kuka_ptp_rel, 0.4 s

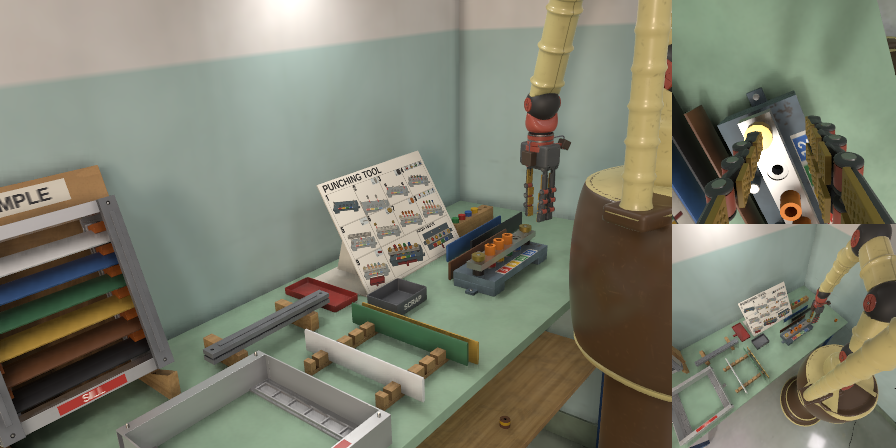R joints 14 21 43 96 2 19 -107, 496 -113 959, 0 1 -100, -100 -2 0, 40. Torso joints 416. Base. Camera -640 997 1483, 86 -40 -33, -44 -89 -7

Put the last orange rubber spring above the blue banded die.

PTP_REL {A1 9.74, A2 3.45, A3 -1.99, A4 -4.72, A5 -0.08, A6 3.33, A7 7.46}
